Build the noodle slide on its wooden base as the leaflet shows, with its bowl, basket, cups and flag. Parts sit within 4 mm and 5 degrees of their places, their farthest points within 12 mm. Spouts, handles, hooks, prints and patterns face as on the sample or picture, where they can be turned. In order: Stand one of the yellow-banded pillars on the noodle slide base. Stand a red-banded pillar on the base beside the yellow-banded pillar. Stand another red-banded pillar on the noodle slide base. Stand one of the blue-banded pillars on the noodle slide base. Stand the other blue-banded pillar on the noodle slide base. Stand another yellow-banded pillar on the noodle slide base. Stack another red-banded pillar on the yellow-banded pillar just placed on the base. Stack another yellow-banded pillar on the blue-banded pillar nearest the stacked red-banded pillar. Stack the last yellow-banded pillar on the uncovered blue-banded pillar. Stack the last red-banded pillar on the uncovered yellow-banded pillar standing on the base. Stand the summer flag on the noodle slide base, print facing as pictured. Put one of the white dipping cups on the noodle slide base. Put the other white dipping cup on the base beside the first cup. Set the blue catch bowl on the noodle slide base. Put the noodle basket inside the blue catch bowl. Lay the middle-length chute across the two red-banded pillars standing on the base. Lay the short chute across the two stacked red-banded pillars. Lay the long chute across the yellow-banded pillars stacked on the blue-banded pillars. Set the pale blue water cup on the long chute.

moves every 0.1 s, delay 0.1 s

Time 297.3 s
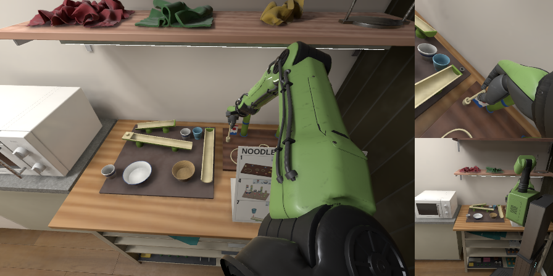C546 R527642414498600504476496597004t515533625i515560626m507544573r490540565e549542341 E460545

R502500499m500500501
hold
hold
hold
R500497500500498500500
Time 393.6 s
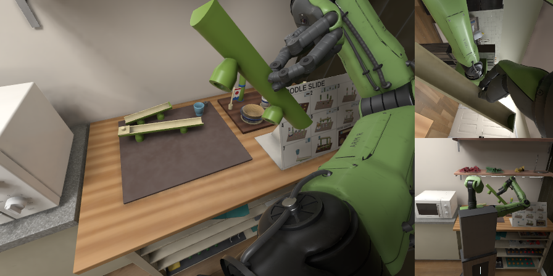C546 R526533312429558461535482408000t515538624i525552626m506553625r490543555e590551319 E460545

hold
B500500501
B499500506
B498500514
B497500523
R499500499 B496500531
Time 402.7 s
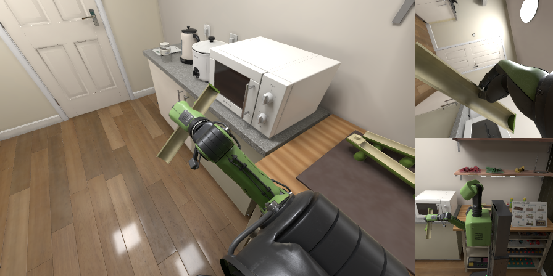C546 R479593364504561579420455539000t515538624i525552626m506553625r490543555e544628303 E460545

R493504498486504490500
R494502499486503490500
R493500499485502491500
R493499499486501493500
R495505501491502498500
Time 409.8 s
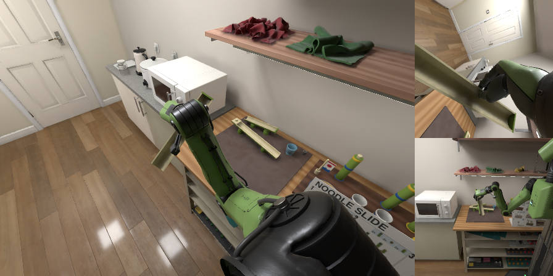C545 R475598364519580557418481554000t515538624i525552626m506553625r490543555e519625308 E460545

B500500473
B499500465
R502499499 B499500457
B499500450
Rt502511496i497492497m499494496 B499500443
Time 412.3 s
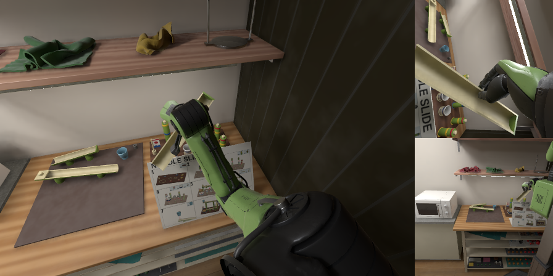C546 R475598363519580557418481554000t515538624i524552626m506552624r490543555e520625308 E460545

Rt501512496i498493497m500496498
hold
hold
hold
hold
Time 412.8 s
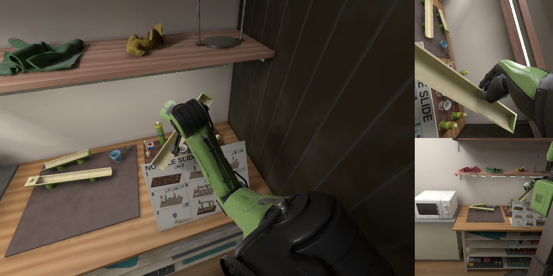C546 R475598363519580557418481554000t515538624i524552626m506553624r490543555e519625308 E460545

R505499509498504500500
R509500519496508500500
R512501527494512500500
R514503532493514500500
R517505538494514500500
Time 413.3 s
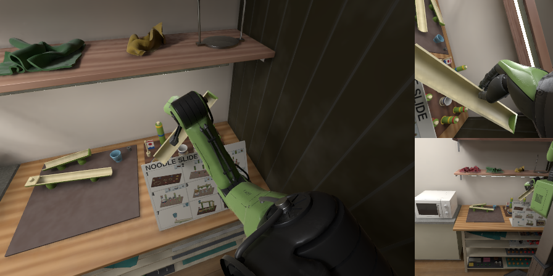C546 R479599372526584548427486566000t515538624i524552626m506553624r490543555e521619316 E460545

R518510541494514499500
R516522537492512498500
R512533531490511498500
R508542523489510499500
R505546516489509500500
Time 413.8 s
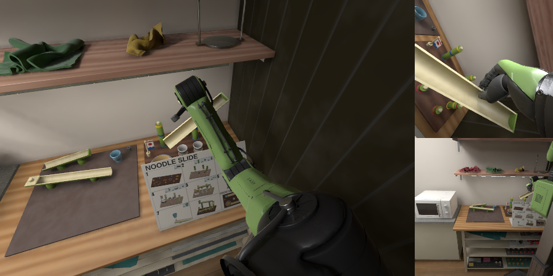C546 R488611391537589525444500583000t515538624i524552626m506553624r490543555e524614321 E460545

R503549512489509501500
R501549510489509501500
R500549509489510502500
R500549509489511502500
R500548508490511502500
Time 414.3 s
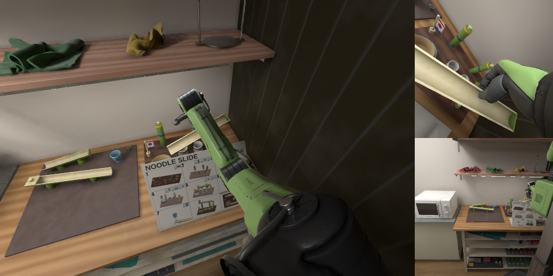C546 R489635396538592501459516589000t515538624i524552626m506553624r490543555e521614321 E460545

R500545507491511503500
R500539505493510503500
R500533504495507502500
R500528502497504501500
R500522501499502501500
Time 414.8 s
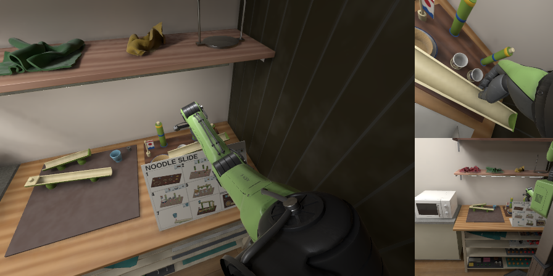C546 R489659399533592479475530592000t515538624i524552626m506553624r490543555e516611323 E460545

R500512500
hold
hold
hold
hold
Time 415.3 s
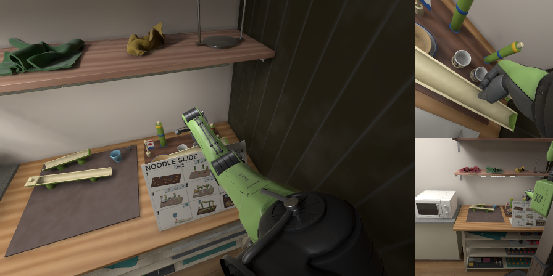C546 R489665399531592477476531592000t515538624i524552626m506553624r490543555e515610323 E460545

R500500500499500500500
R500501500498501500500
R500501500497502500500
R500501500497502500500t501513496i499494498
R500501500497502500500
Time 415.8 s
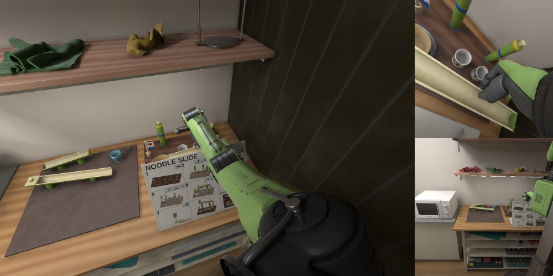C546 R489666399531591474478534592000t515538624i524552626m506553624r490543555e513609324 E460545

R501501500
R501502500499501500500
R501505499
R500507499
R500507500
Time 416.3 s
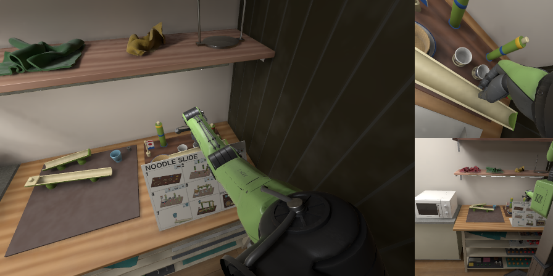C546 R489668399530591471480536591000t515538624i525552626m506553624r490543555e512607326 E460545

R500506500
R500506500
R500507499500500500500
R499506499
R499503500501500500500
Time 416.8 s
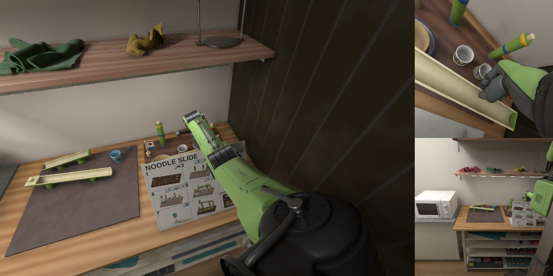C546 R489671399530591471480536591000t515538624i525552626m506553624r490543555e511606326 E460545

hold
R500501499
hold
Rt502509497i498495498m500496498
R500500500t501503499i499498499m500499499
Rt500499500i500501500m500501500
Rt500498500i500502500m500502500
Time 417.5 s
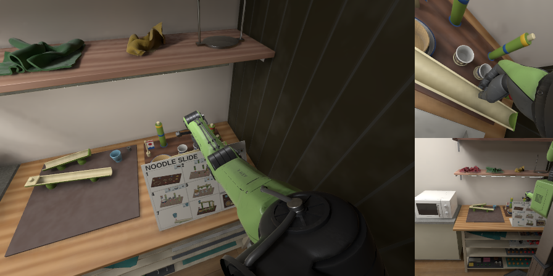C546 R489672399530591471479535591001t515537625i524553626m507553624r490543555e512607326 E460545

R499498500t500497500i500504500m500504500
R500492500500501500500t500496500i500505500m500505500
R500485500500503500500t500493500i500511500m500508501r500498505
R500479500501503500500t500495500i500509500r500499506
R500474499502502500500i500506500r500499507
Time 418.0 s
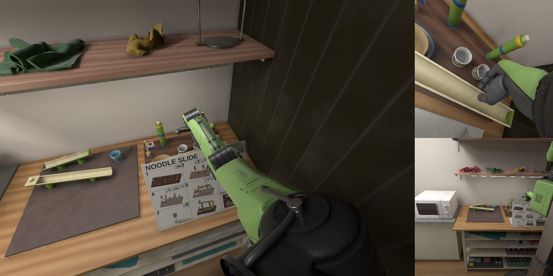C546 R489667399529591471482535592015t514531625i524561626m507561624r490541558e512607325 E460545

R500469498504501500500m500502501r500499506
R500465497506500500500
R500462495508498500500r500499503
R500458494510496501500
R500454494512496501500
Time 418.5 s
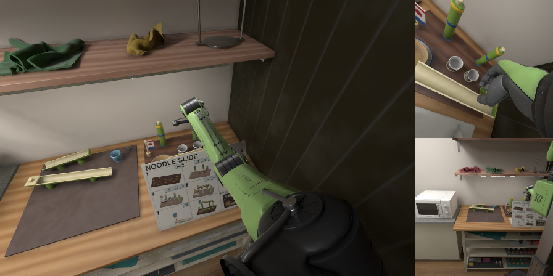C546 R489649398528594482481524595020t515529625i524564626m507564626r490540565e518611323 E460545

R500451493513495502500
R500450491513495502500
R499449490513496502500
R499448488513496503500
R499449485513496503500
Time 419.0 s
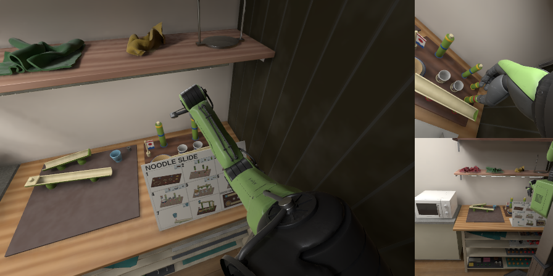C546 R489621394525596509472498596020t515529625i524564626m507564626r490540566e525614321 E460545

R498454479513495503500
R496460471512494502500
R495472462509493502500
R494483456506492502500
R494488459504493501500
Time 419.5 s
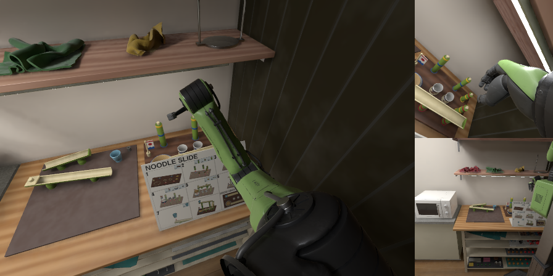C546 R487600377516593533461475589020t515529625i524564626m507564626r490540566e530617319 E460545

R496490468504494501500
R497495483
R498499495500499500500
hold
hold
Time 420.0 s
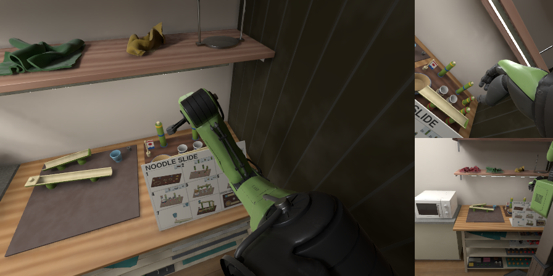C546 R486597368513592538456471585020t515529625i524564626m507564626r490540566e529619316 E460545

hold
R500500499 B500500505
B500500513
B500500524
R498500500500500500500 B499500533
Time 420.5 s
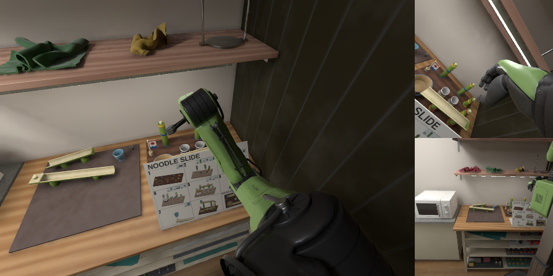C546 R486597368513592537456472585020t515529625i524564626m507564626r490540566e530619316 E460545

B499500542
B499500550
B499500557
R499500500 B499500563
B499500568
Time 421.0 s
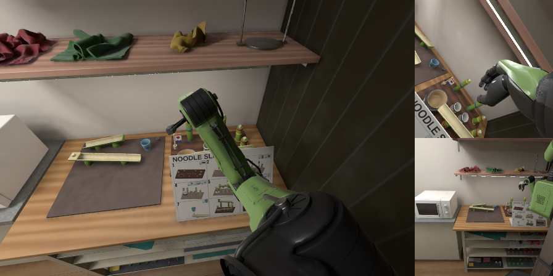C546 R486597368513592537456472585020t515529625i524564626m507564626r490540566e531619316 E460545

R499500500500500500500 B499500573
B499500577
R499499499 B499500579
B498500580
B498500580
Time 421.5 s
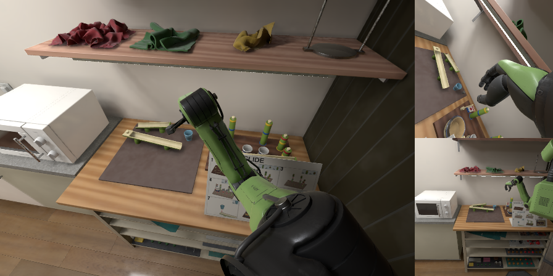C546 R485597368513592537456472585020t515529625i524564626m507564626r490540566e529619316 E460545

R500500499 B499500578
B499500575
B499500572
B499500567
B499500561
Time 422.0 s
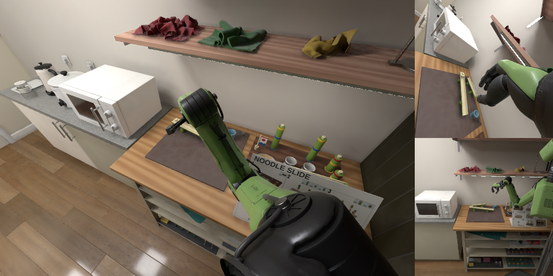C546 R486597368513592537456472585020t515529625i524564626m507564626r490540566e529619316 E460545

B499500554
B499500546
R501500500 B499500538
B499500529
B500500520
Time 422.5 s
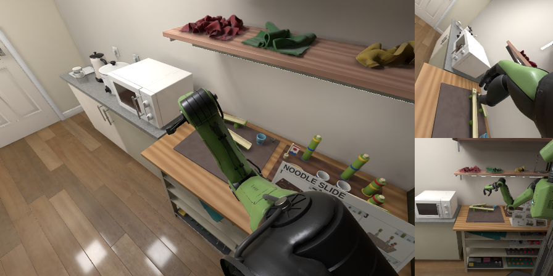C546 R486597368513592537456472585020t515529625i524564626m507564626r490540566e529619316 E460545

B500500511
R501500500 B503500505
B510500505
B521500511
B533501518
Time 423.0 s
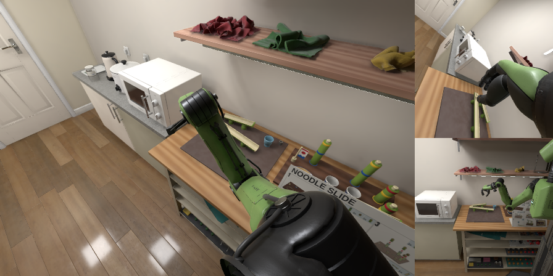C545 R486596368513592538456471585020t515529625i524564626m507564626r490540566e528620318 E460545

B543501524
R495502503 B551501528
B558502531
B562502535
B565502535
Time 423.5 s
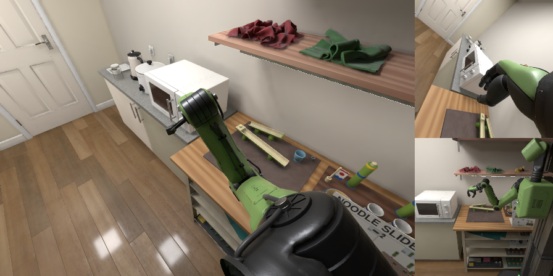C545 R486597368513592537456471585020t515529625i524564626m507564626r490540566e532619313 E460545

R498500501 B565502536
B563502536
B560502534
B554502530
B546501525
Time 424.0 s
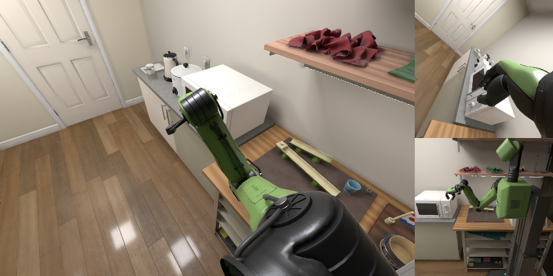C546 R486597368513592537456472585020t515529625i524564626m507564626r490540566e529619316 E460545

B537501519
B527501515
R503499497 B516501509
B506500501
B503500493
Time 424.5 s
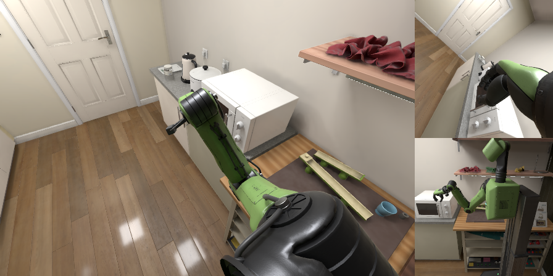C546 R486597368514592537456472585020t515529625i524564626m507564626r490540566e530619316 E460545

B505500483
B509500471
R499501503 B513500461
B516500451
R501500501500500500500 B518499442
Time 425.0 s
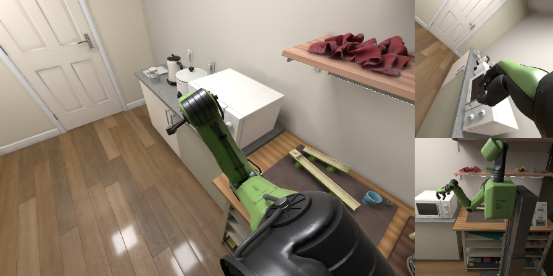C546 R486597368513592537456472585020t515529625i524564626m507564626r490540566e528619316 E460545

B521499434
B523499429
B524499425
B525498420
B526498418
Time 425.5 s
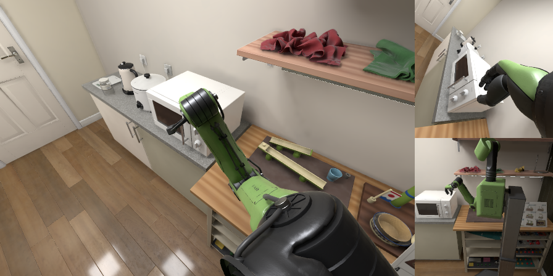C546 R486597368514592538456471585020t515529625i524564626m507564626r490540566e528619316 E460545

R502500500 B525498420
B525498423
B524498426
B522498431
B520499438
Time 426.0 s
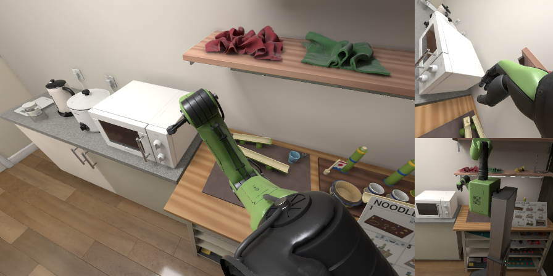C546 R486597368514592538456472585020t515529625i524564626m507564626r490540566e530619316 E460545

B517499447
R500499499 B514499455
B511499465
B508499477
R499500499 B505499488
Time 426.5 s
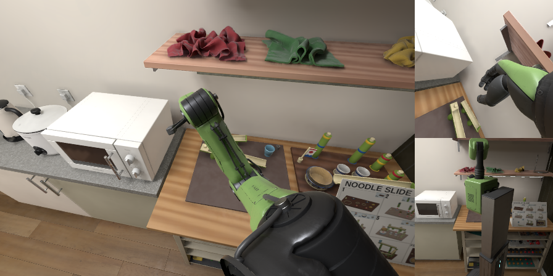C546 R486597368513592537456472585020t515529625i524564626m507564626r490540566e529619316 E460545

hold
hold
hold
hold
hold
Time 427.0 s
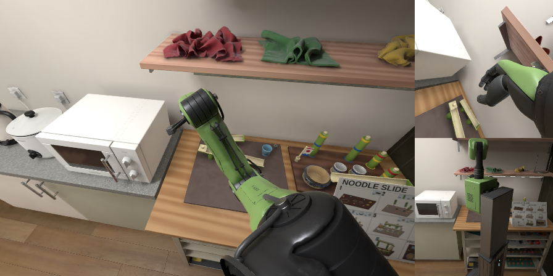C545 R486597368513592538456471585020t515529625i524564626m507564626r490540566e529619316 E460545

hold
R500503500e500503500
R500509500e500509500
R500515500e499516500
R500521500e500521499
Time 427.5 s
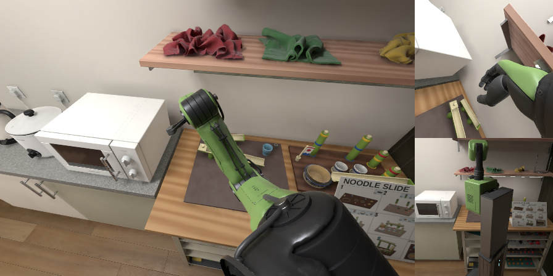C545 R486597368513592537456472585020t515529625i524564626m507564626r490540566e529620316 E460545

R499526500e502524497
R499525500e502523497
R500521499e501521499
R500521499e501521499
R500521500e500521500
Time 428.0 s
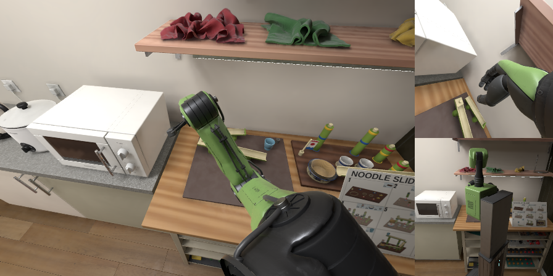C546 R486599368513592537456471585020t515529625i524564626m507564626r490540566e530620315 E460545

R499520500e499520501
R499520500e499520500
R500519500e500520500
R500520500e500520500
R500520500e500521500
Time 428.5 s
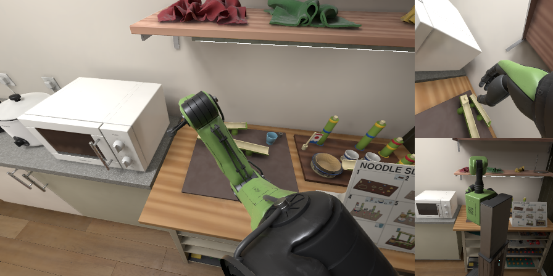C546 R486598368513592537456472585020t515529625i524564626m507564626r490540566e530619315 E460545

R500519500e499520501
R499514500e496517504
R499508499e496511503
hold
hold
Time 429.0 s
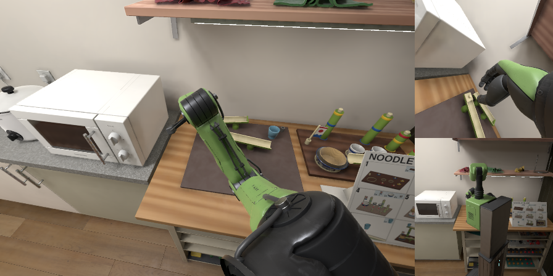C546 R486597368513592538456471585020t515529625i524564626m507564626r490540566e529619316 E460545

hold
hold
hold
R506500513499504500500t500493500i499507500m500508500
R513500526498509499500t500484500i499516500m500516500
R518500536497512499500t500481500i500519500m500520500
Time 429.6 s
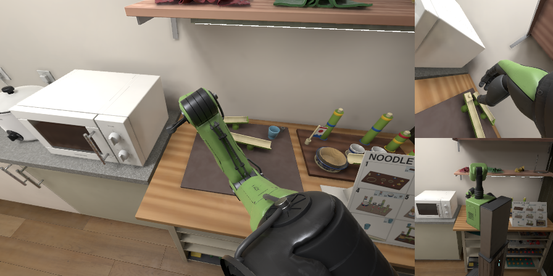C545 R488597372515592536460473587027t515526625i524568626m507568626r490540566e531617319 E460545

R522500542496514500500
R525500544496515500500
R528500545496514499500
R529500545497513500500
R530500544497512500500
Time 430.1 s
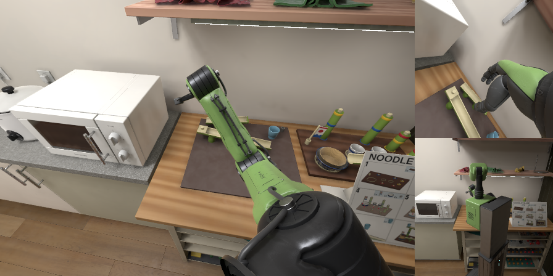C546 R501597395524594523484481597060t514509625i524584626m507585626r490540566e535606328 E460545

R531501544498511501500
R531504542498510502500
R530514539497509502500
R527524536497508502500
R522535529496506502500
